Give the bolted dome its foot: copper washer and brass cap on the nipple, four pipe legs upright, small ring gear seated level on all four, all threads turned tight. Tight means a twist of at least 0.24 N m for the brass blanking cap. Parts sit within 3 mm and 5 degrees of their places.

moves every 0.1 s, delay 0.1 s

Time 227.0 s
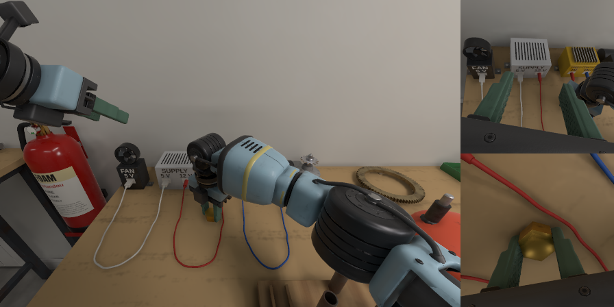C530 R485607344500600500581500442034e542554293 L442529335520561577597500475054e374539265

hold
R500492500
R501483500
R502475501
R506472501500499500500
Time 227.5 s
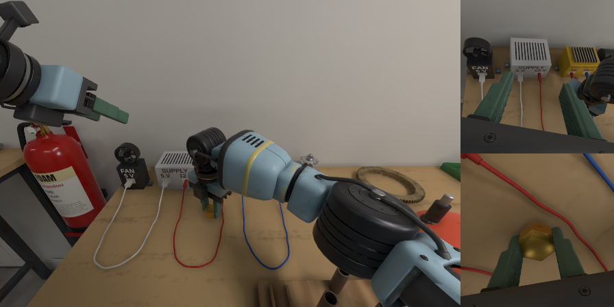C530 R485602344500600500581500442033e543552293 L442529335520561577597500475054e374539265

R519470503500497500500
R533470505500495500500
R540473507500494500500
R542477507500493500500
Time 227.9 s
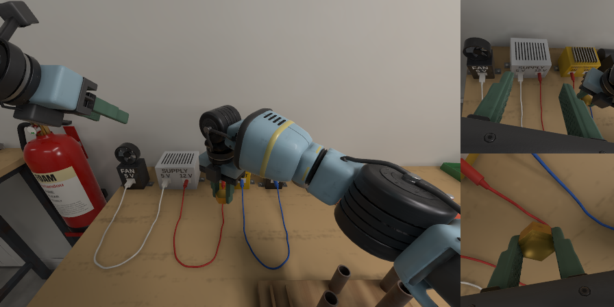C530 R495589346500600500585500447033e550546295 L442529335520561577597500475054e374539264

R543480507500493500500
R545483507500493500500
R544487506500493500500
R541491506500493500500
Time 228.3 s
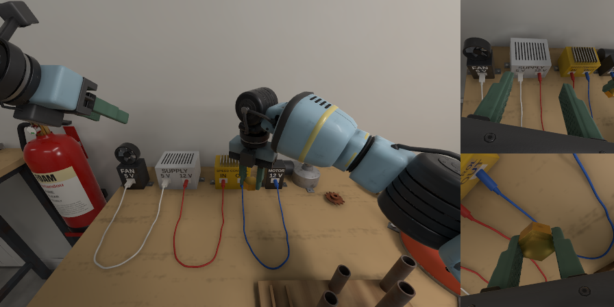C530 R515581349500600501590501456033e566543296 L442529335520561577597500475054e374539265

R531495505500495499500
R521499503500497499500
R510500502
hold
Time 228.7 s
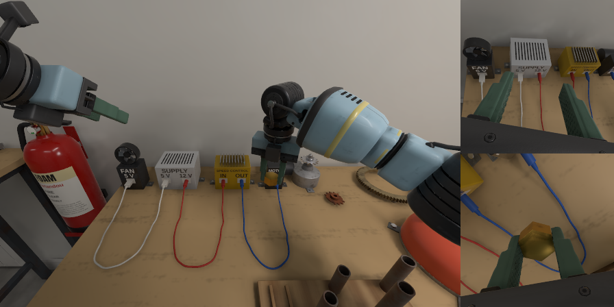C530 R527579351500600501593500462033e576542295 L442529335520561577597500475054e374539265

hold
hold
B500500499
B498497491
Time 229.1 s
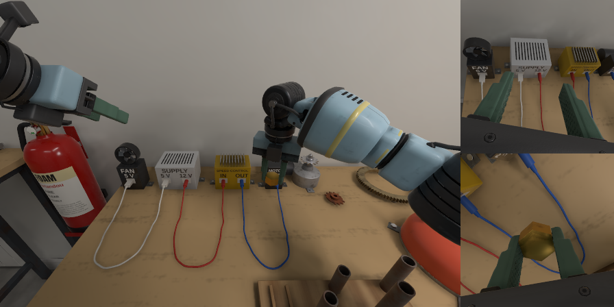C530 R527579351500600501593500462033e576542294 L442529335520561577597500475054e374539265

B494492475
B490487458
B487484446
B484482438
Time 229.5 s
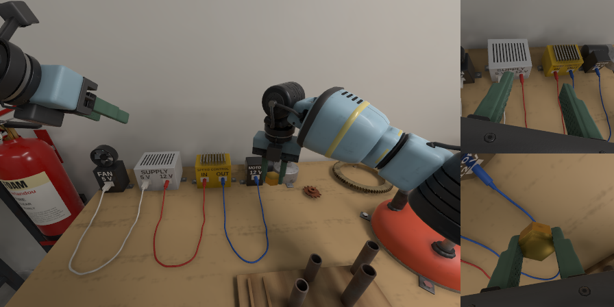C530 R527579351501600501593500462033e573542297 L442529335520561577597500475054e372539262

B484481436
B485482439
B487484446
B490488459
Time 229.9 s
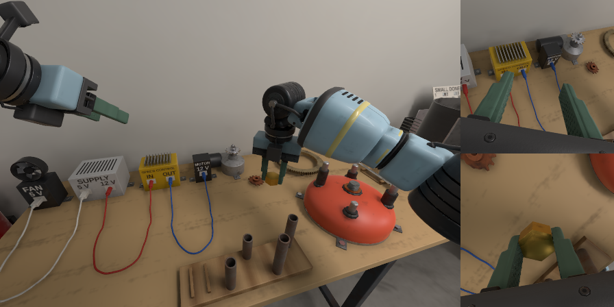C530 R527579351500600501593500462033e573542297 L442529335520561577597500475054e371539262

B494493475
hold
hold
hold
